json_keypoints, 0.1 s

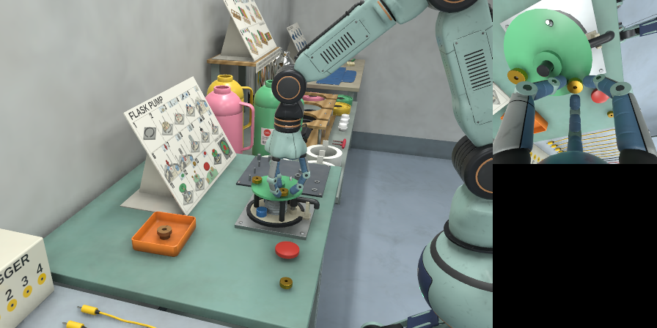R 387 38 107, 1 0 -100, -63 77 -1, 30, tips 0 -23 147, 20 11 147, -20 12 147. Base. Camera 222 915 568, 26 -87 -41, -96 -29 1
{"arm": {"points": [386.0, 38.9, 227.3, 402.6, 19.1, 107.5, 371.0, 57.6, 107.1], "thumb": [0.0, -23.3, 146.7], "index": [19.7, 11.4, 146.5], "middle": [-19.5, 11.6, 146.7]}, "base": [0.0, 0.0, 0.000]}

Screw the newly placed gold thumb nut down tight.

{"arm": {"points": [385.9, 38.5, 224.3, 405.6, 31.0, 104.5, 368.0, 45.9, 104.1], "thumb": [0.0, -18.3, 146.7], "index": [15.7, 9.4, 146.5], "middle": [-15.5, 8.6, 146.7]}, "base": [-0.1, -0.2, 0.000]}
